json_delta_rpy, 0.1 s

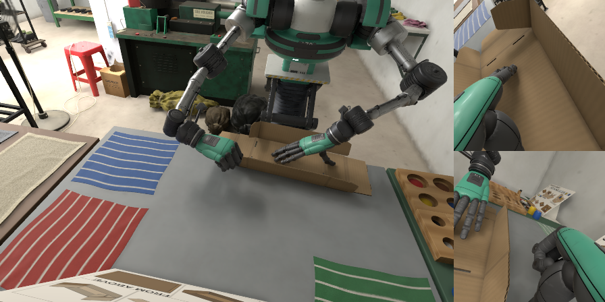R 623 -169 849, -4 54 -84, 33 80 49, 32, tips 6 -5 123, 21 42 64, 5 40 64, -10 37 58, -28 36 54. L 493 44 792, 2 4 -100, 2 100 4, 96, tips 16 38 105, 26 -144 96, 10 -155 99, -18 -145 97, -38 -124 85. Base. Camera 1157 -123 1357, -75 -12 -65, -19 98 5

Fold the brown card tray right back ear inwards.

{"right": {"position": {"x": -9.6, "y": 1.6, "z": 1.9}}}
